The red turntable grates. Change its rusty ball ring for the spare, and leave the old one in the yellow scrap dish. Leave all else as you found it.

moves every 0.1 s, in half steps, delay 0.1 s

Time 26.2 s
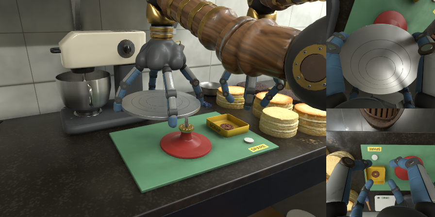C522 R573559419499600500405499530074t500453679i547500678m500547679r453500678e594475317 L505557404499600500596501526195t500616674i617500673m500382673r381499673e553511315

R585496504e517518504 L574498549t497477507
R559498503 L558510537t497476507
R537498502 L540522526t497476507
R518498499 L522524512t497476507
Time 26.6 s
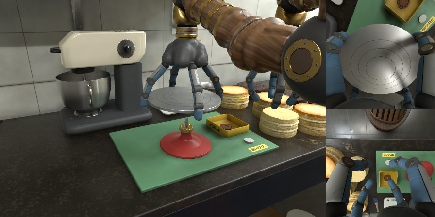C522 R589558421499600500405499530074t500453679i547500678m500547679r453500678e597478317 L519560414499600499596501526195t500616674i617500673m500382673r381499673e553511318

L510518502t497477507
L503506497t497477507
Lt497476507
Lt497476507
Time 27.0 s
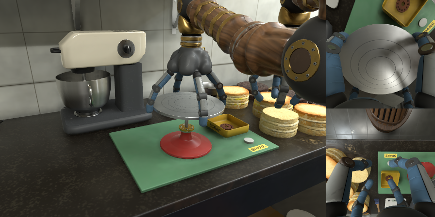C522 R590558421500600500405500530074t500453679i547500678m500547679r453500678e597478317 L520564416499600500596501526195t500616674i617500673m500382673r381499673e553511318

Lt497476507
Lt497476507
Lt497477507
L501496499t497477507
L501498499t497476507m497531509
L503502497t497476507
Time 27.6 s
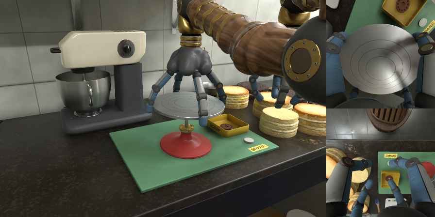C522 R590558421500600500405500531074t500453679i547500678m500547679r453500678e597478317 L520564416500600500597500526195t500616674i617500673m500382673r381499673e553511318

L504506499t497476507
L504512499t497477507
L501516499t497477507
L501518499t497476507
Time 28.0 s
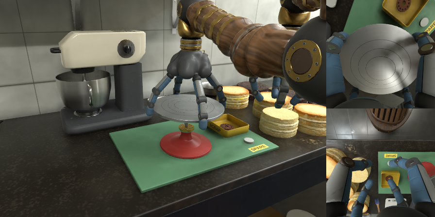C522 R590558421500600500405500531074t500453679i547500678m500547679r453500678e597478317 L520567416500600500597500526195t500616674i617500673m500382673r381499673e554511317

L501518499t497476507
L503516497t497476507
L503514497t497477507
L504508499t497477507
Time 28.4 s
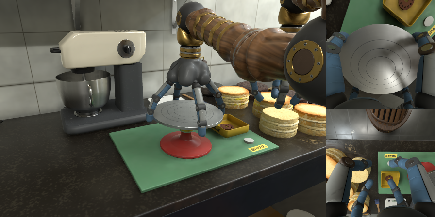C522 R590558421500600500405500531074t500453679i547500678m500547679r453500678e597478317 L520572415500600500597500526195t500616674i617500673m500382673r381499673e554511317

L503500500t497477507
Lt497476507
Lt497476507
Lt497477507
Lt497477507
Lt497477507
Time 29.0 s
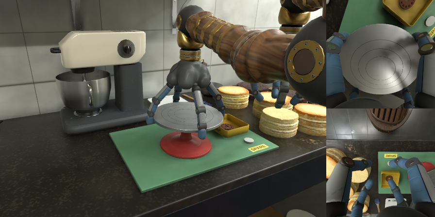C522 R590558421500600500405500531074t500453679i547500678m500547679r453500678e597478317 L520573416500600500597500526195t500616674i617500673m500382673r381500673e554511317

Lt497477507
L501494499t497477507
Lt497477507
Lt497477507i477501507
Lt497477507
L504498499t498482506i483501506m498523508r524502508
Lt499494502i494500502m499508503r508501503
Lt500501500i501500500m500499500r499500500
Lt500501499i501500499m500499499r499500499
Lt500501499i502500499m500499499r499500499
Lt500502498i502500498m500499498r499500498
Lt500503497i503500497m500497497r498500497
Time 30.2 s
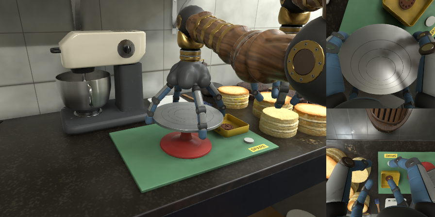C522 R590558421500600500405500531074t500453679i547500678m500547679r453500678e597478317 L520573416500600500597500526195t500619672i620499672m500379671r378500671e554511317

Lt500503498i502500498r497500498
Lt500505497i503500498m500496498r496500498
L500490497t500510493i511501495m500489495r490500495
L499476496t500511491i512501494m500488494r489500494
